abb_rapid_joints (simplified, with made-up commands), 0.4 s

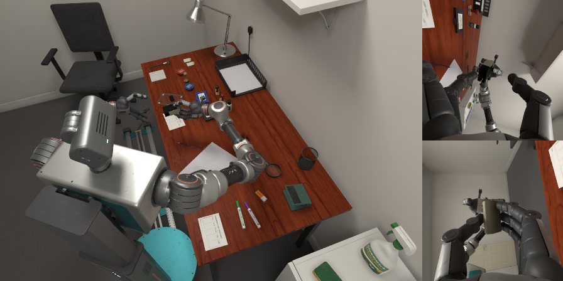R joints 53 29 -67 78 -41 50 -92, 594 25 241, -4 99 -16, 9 -16 -98, 25, tips 0 -23 144, 23 16 146, 0 20 146, -23 19 146. L joints 11 43 -14 108 -74 40 -48, 561 184 265, 53 -84 -13, 22 -2 98, 56, tips 0 38 145, 23 -102 129, 0 -36 147, -23 -102 129. Torso joints 672. Base. Camera -247 -494 1203, 57 23 -79, 32 -95 -5
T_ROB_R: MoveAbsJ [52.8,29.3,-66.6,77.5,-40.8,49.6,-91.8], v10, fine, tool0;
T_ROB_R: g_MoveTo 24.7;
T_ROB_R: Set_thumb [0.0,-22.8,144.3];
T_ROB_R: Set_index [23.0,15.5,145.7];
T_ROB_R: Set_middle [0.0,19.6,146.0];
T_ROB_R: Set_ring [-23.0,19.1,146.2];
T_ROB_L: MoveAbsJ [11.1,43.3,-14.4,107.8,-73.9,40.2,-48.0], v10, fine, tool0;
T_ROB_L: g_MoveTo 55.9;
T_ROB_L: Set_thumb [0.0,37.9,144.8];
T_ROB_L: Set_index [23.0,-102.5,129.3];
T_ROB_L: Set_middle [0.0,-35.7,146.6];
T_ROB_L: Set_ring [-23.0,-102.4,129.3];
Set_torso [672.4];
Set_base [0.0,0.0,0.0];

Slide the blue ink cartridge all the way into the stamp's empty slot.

T_ROB_R: MoveAbsJ [53.3,32.0,-66.3,78.6,-44.4,58.6,-103.8], v150, fine, tool0;
T_ROB_R: g_MoveTo 9.6;
T_ROB_R: Set_thumb [0.0,2.3,133.2];
T_ROB_R: Set_index [23.0,1.4,139.4];
T_ROB_R: Set_middle [0.0,3.8,139.7];
T_ROB_R: Set_ring [-23.0,4.5,140.9];
T_ROB_L: MoveAbsJ [2.7,49.7,-8.8,116.4,-79.3,30.3,-38.1], v100, fine, tool0;
T_ROB_L: g_MoveTo 55.1;
T_ROB_L: Set_thumb [0.0,38.1,145.1];
T_ROB_L: Set_index [23.0,-101.6,129.8];
T_ROB_L: Set_middle [0.0,-35.4,146.5];
T_ROB_L: Set_ring [-23.0,-101.9,129.2];
Set_base [0.0,0.1,0.0];
